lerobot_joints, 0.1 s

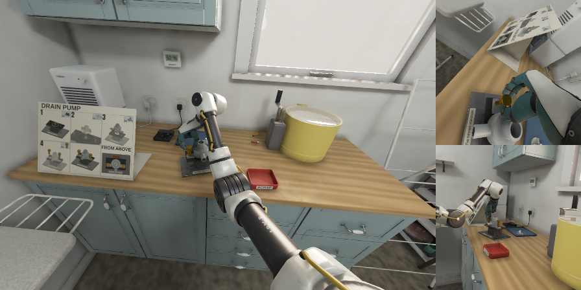R joints 68 13 73 40 -109 -39, 646 -252 125, 0 -1 -100, 63 78 0, 21, tips 16 29 124, 24 65 126, 6 64 125, -10 41 59, -21 40 54. Torso joints 267. Base. Head -32 28. Camera 122 -53 504, 69 -46 -55, -53 -85 5
{"j1.pos": 68.4, "j2.pos": 12.9, "j3.pos": 72.5, "j4.pos": 39.9, "j5.pos": -109.4, "j6.pos": -38.9, "grip.pos": 22, "thumb_x.pos": 15.6, "thumb_y.pos": 28.8, "thumb_z.pos": 124.0, "index_x.pos": 24.0, "index_y.pos": 64.8, "index_z.pos": 125.6, "middle_x.pos": 5.5, "middle_y.pos": 64.5, "middle_z.pos": 125.3, "ring_x.pos": -9.7, "ring_y.pos": 40.5, "ring_z.pos": 59.4, "little_x.pos": -20.9, "little_y.pos": 39.6, "little_z.pos": 53.6, "t1.pos": 266.6, "forward.pos": 0.0, "left.pos": 0.0, "turn_left.pos": 0.0, "pan.pos": -31.9, "tilt.pos": 28.3}

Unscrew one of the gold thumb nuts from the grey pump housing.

{"j1.pos": 65.2, "j2.pos": 11.8, "j3.pos": 78.7, "j4.pos": 34.1, "j5.pos": -107.3, "j6.pos": -28.6, "grip.pos": 27, "thumb_x.pos": 16.0, "thumb_y.pos": 25.7, "thumb_z.pos": 124.0, "index_x.pos": 24.1, "index_y.pos": 68.8, "index_z.pos": 125.6, "middle_x.pos": 5.5, "middle_y.pos": 68.0, "middle_z.pos": 125.2, "ring_x.pos": -9.7, "ring_y.pos": 40.7, "ring_z.pos": 60.4, "little_x.pos": -20.6, "little_y.pos": 39.7, "little_z.pos": 54.2, "t1.pos": 266.6, "forward.pos": 0.0, "left.pos": 0.0, "turn_left.pos": 0.0, "pan.pos": -31.9, "tilt.pos": 28.3}
